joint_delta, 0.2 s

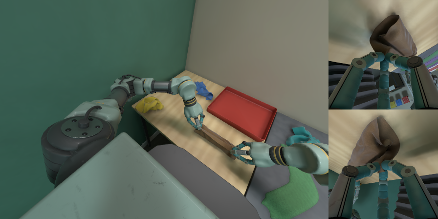R joints 59 46 -70 117 -123 80 35, 426 -93 66, 2 51 -86, -99 -11 -9, 4, tips 0 -14 145, 10 -1 146, -5 3 147. L joints 59 45 -68 113 -118 84 21, 435 104 75, -3 -51 -86, 97 -24 10, 2, tips 0 13 146, 8 -1 147, -6 -1 147. Torso joints 361. Base. Camera 85 49 591, 49 41 -77, 64 -77 0

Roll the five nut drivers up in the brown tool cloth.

R483501522495500498571497t500506497i484497492m515492491 L487499520488507501568499t500492496i484506491m516507490 B500500500
